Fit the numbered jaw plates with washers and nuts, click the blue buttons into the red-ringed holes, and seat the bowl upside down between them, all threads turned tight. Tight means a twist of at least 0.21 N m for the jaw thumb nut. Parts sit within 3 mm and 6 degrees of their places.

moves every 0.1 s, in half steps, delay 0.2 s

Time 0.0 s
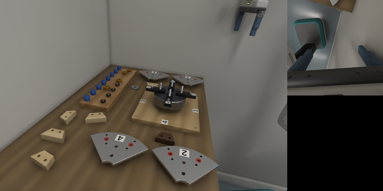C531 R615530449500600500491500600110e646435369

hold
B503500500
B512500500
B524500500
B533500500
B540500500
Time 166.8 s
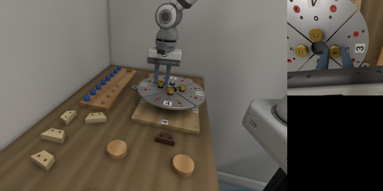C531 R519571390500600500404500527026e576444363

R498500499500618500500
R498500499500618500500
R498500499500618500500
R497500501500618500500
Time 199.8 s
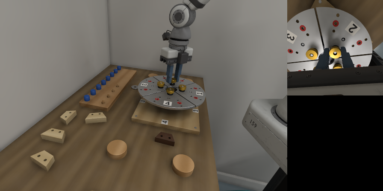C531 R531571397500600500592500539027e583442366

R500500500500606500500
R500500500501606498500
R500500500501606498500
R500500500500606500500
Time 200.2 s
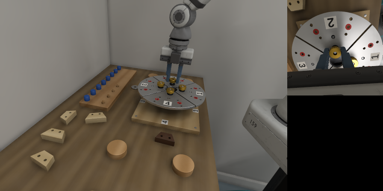C531 R531571397499600500592500461027e583442366

R500500500500606500500
R500500500498606499500
R500500500498606499500
R500500500500600500500
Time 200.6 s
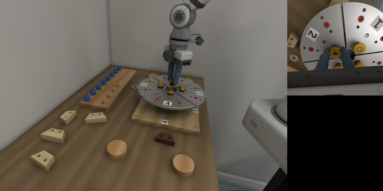C531 R531571397500600500536500407027e583442366

R500500500500562500500
R500498500500522500500
hold
hold
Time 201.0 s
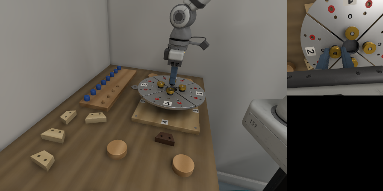C531 R531571397500600500471500404027e583442366

R500500500500494500510
R500500500500480500508
R500500500500440500500
R500500500500402500500
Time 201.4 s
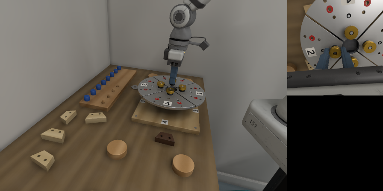C531 R531571397500600500471500404027e583442366

R500500500500386500500
R500500500500384500500
R500498500500384500500
R500498500498382499500
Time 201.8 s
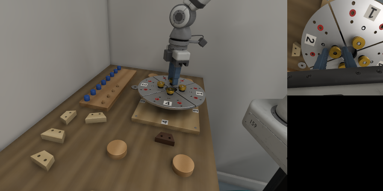C531 R531571397500600500533500405035e583442366

R500500500498382499500
R500500500499384502500
R500500500499384502500
R500500500500382500500
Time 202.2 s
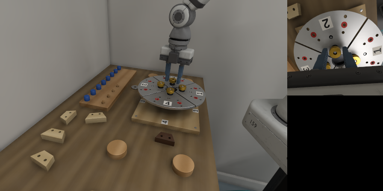C531 R531571397500600500594500466035e582442366

R500500500500382500500
R500500500500382500500
R502500501500382500500
R500500500500384500500
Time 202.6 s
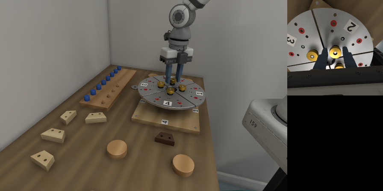C531 R531571397500600500586500551035e582442366

R500500500499384502500
R500498500499382502500
R500498500500382500500
R500500500500382500500
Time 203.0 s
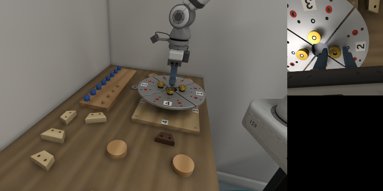C531 R531571397500600500515500599035e582442366

R500500500500384500500
R500500500500384500500
R500500500499382502500
R500500500499382502500
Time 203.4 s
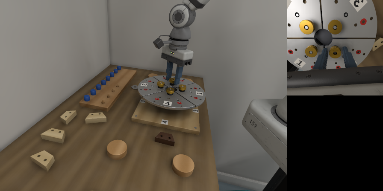C531 R531571397500600500433500574035e582442366

R500500500502384501500
R500500500502382501500
R500500500500382500500
R502500501500392500500
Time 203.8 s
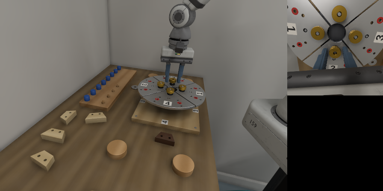C531 R531571397500600500400500495035e582442366

R500498500500432500500
hold
R500500500
hold
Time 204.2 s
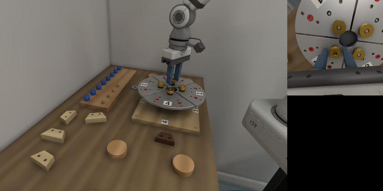C531 R531571397500600500429500429035e583442366

R500500500500502500465
R500500500500506500500
R500500500500518500500
R500500500500558500500
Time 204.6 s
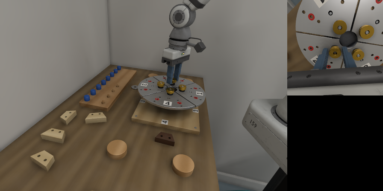C531 R531571397500600500429500430028e582442366

R500500500500598500500
R500500500500614500500
R500500500500616500500
R500500500500616500500
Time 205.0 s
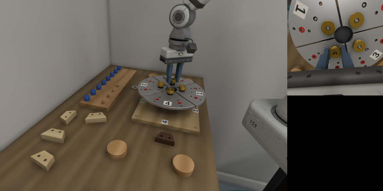C531 R531571397500600500404500474027e582442366

R500500500500618500500
R500500500500618500500
R500500500500618500500
R500500500500618500500
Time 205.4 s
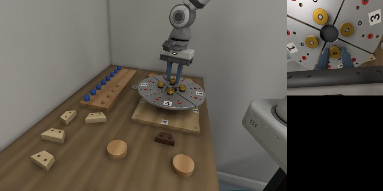C531 R531571397500600500418500558027e582442366

R500500500500616500500
R500500500500616500500
R500500500500618500500
R500500500500618500500
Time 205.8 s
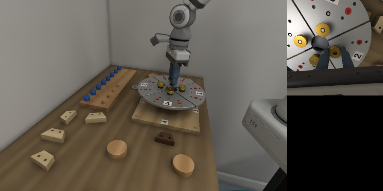C531 R531571397500600500493500600027e583442366

R500500500498618499500
R500500500498618499500
R500500500500616500500
R500500500500616500500
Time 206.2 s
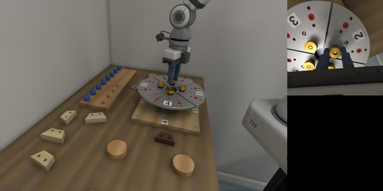C531 R531571397500600500573500568027e583442366

R500500500500618500500
R500500500500618500500
R500500500498618499500
R500500500498618499500
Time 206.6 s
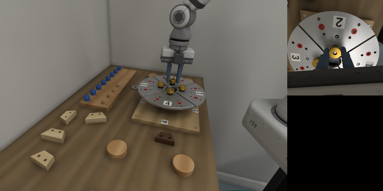C531 R531571397499600500599501486027e583442366

R500500500501616498500
R500500500499616497500
R500500500498618499500
R500500500500618500500
